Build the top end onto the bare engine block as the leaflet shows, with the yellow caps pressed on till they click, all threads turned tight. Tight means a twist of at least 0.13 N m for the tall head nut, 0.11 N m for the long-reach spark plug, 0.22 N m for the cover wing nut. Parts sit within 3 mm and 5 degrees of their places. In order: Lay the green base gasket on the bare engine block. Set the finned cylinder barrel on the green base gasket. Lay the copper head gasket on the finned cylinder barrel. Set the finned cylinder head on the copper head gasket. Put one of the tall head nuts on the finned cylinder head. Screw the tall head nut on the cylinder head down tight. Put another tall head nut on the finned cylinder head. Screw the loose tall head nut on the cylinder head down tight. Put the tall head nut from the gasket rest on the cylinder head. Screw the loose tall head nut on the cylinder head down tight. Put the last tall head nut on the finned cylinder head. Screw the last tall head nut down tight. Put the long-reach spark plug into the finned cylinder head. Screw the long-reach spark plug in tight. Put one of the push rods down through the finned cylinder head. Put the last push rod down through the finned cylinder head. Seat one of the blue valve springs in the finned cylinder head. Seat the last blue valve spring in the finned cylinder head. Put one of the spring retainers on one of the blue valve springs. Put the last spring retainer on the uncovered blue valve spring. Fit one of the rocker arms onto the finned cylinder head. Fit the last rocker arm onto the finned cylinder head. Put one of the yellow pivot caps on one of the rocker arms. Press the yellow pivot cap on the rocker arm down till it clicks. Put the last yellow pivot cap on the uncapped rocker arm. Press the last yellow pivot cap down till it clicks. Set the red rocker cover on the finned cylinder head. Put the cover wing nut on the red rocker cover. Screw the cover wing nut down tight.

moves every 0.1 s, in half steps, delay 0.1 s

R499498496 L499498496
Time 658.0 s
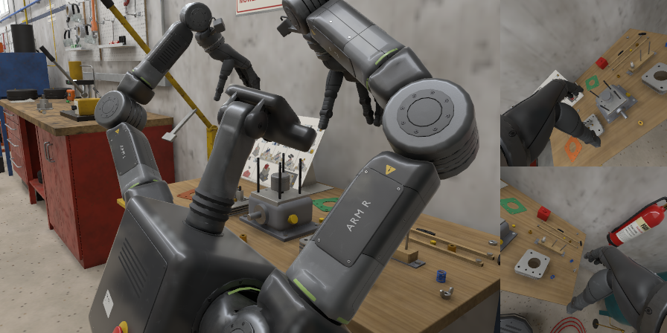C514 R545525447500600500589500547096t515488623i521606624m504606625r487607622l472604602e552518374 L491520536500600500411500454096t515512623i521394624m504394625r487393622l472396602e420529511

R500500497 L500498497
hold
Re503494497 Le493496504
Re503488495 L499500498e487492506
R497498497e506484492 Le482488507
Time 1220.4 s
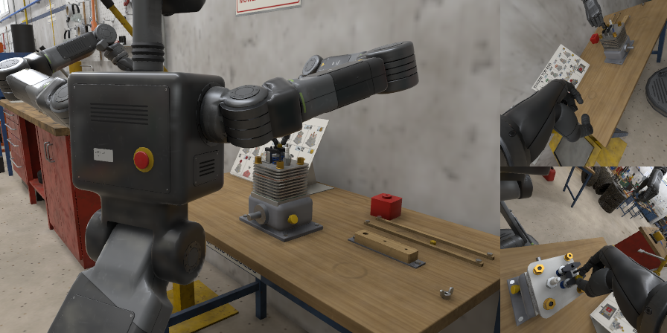C514 R521554553500600500403500524000t515537623i516558625m507544566r490542559l478541554e574502479 L409528603500600500400500493012t517472606i517433608m506457574r490460566l479461559e336508553

R501498497m500500501
R501508497
R501510497
hold
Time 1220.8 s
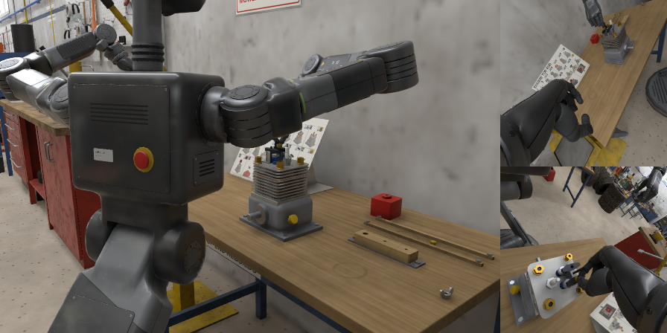C514 R521554553500600500403500524000t516541622i517554624m507544567r490542559l478541554e574502479 L409528603500600500400500493012t517472606i517433608m506457574r490460566l479461559e336508553

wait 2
Rt500498501i500501501m500500501r500500502l501500501
Rt499493501i499506501m499500505r500498503l500500502
Rt499490502i499510502r500498504l501498504
Rt499490502i498511502m500500505r500498503
Ri498511502r500500502l501499503
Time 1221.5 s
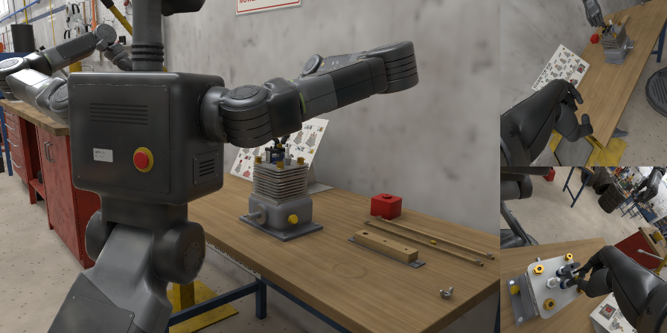C514 R521554552500600500403500524000t515535623i516555623m506544571r490540562l478540556e574502479 L409528603500600500400500493012t517472606i517433608m506457574r490460566l479461559e336508553

Ri498512502m500500502r500500502l500500502
Ri499507501
Ri500500501r500501501
Ri500497500
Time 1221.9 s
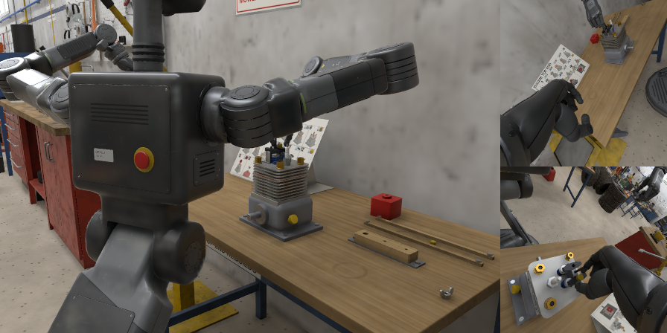C514 R521555552500600500403500524011t515530625i515567626m506544574r490539565l479539559e574502479 L409528603500600500400500493012t517472606i517433608m506457574r490460566l479461559e336508553

hold
hold
R502486499
R502476499t500504500i500496500
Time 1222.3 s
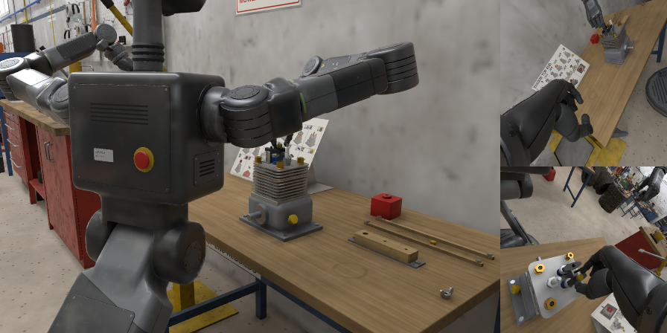C514 R521555552500600500403500524010t515529625i515564626m506544574r490540566l479539559e574502479 L409528603500600500400500493012t517472606i517433608m506457574r490460566l479461559e336508553

R501480497t500506500i501494500
R500492496t500506500i501494500
Rt500506500i501494500
Rt500505500i501494500
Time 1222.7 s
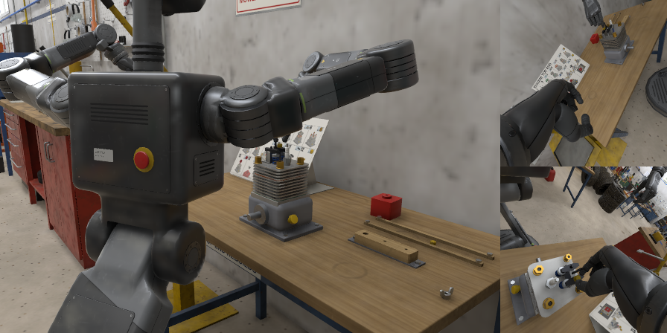C514 R521552552500600500403500524001t515535625i516559626m506544574r490540566l479539559e574501479 L409528603500600500400500493012t517472606i517433608m506457574r490460566l479461559e336508553

Rt500505500i501494500
Rt500506499i501494499
R501506497i500494498
R501514497t500509497i501490496m500500497r500500498l500500498
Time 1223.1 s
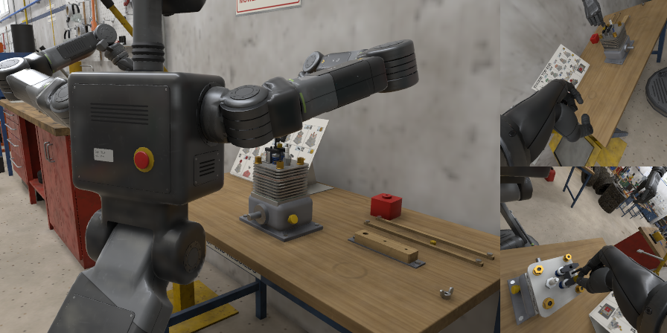C514 R521552553500600500403500524000t515541625i517553626m506544574r490540566l479539559e574501479 L409528603500600500400500493012t517472606i517433608m506457574r490460566l479461559e336508553

R501518497t500507498i501492498r500500497l501500497
R501516497t501505499i501495499m500500497r500500497
R503518496t501507497i501492497m500500497r500500497l501500497
R503522496t501508497i501492497m500500497
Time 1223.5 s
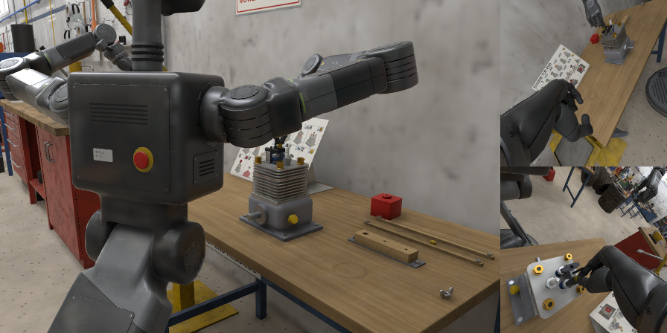C514 R521553553500600500403500524000t515541625i517552626m506544571r490540563l479539557e574502479 L409528602500600500400500493012t517472606i517433608m506457574r490460566l479461559e336508553

R503524496t501510497i502490497m500500497r500501497
R505526496t501511497i502489496m500500497l500501498
R505530496t501512496i502488496m500500497r500501497
Rm500500497l500501498
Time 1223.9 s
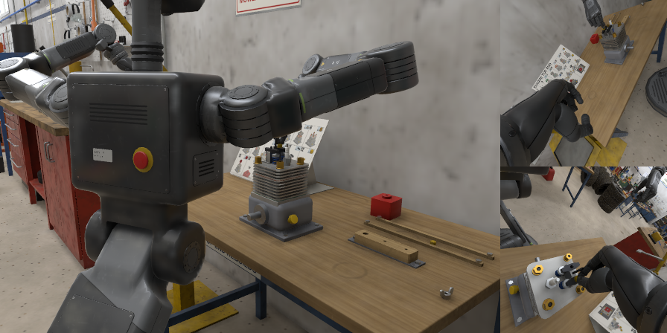C514 R521553553500600501403499524000t515541624i517551626m506544567r490541560l479540554e574502479 L409528602500600500400500493012t517472606i517433608m506457574r490460566l479461559e336508553

R505532496
R504534498t502512496i502488495m500501498r499501498l500501498
hold
R505536496
R505538496m500500499r500501499l500501499
